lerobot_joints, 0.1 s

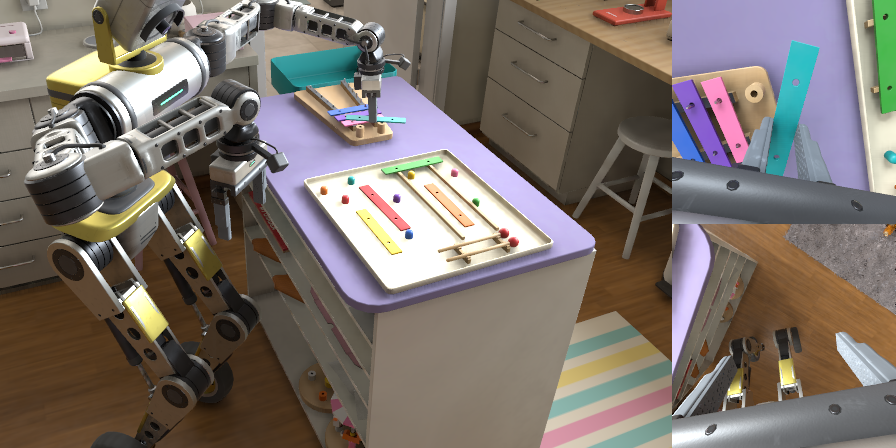R joints 111 50 -91 118 -71 97 -111, 363 -176 1018, 0 0 -100, 0 -100 0, 110. L joints 85 98 -92 96 -91 79 17, 332 555 871, 8 2 -100, 32 -95 0, 25. Torso joints 358. Base. Camera 902 -1056 1719, -31 76 -58, 92 40 2
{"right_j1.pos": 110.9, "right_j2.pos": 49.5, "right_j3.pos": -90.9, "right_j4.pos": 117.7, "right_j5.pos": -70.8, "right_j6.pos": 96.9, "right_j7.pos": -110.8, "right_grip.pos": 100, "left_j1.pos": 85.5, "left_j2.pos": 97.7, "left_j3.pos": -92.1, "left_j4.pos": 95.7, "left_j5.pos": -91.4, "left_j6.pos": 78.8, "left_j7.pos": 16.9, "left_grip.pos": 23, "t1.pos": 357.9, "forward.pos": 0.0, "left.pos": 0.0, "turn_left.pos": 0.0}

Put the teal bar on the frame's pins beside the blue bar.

{"right_j1.pos": 110.9, "right_j2.pos": 49.5, "right_j3.pos": -90.7, "right_j4.pos": 117.7, "right_j5.pos": -70.8, "right_j6.pos": 97.0, "right_j7.pos": -110.7, "right_grip.pos": 100, "left_j1.pos": 89.6, "left_j2.pos": 104.6, "left_j3.pos": -95.2, "left_j4.pos": 93.7, "left_j5.pos": -91.9, "left_j6.pos": 79.9, "left_j7.pos": 17.9, "left_grip.pos": 0, "t1.pos": 357.4, "forward.pos": -0.1, "left.pos": 0.0, "turn_left.pos": 0.0}
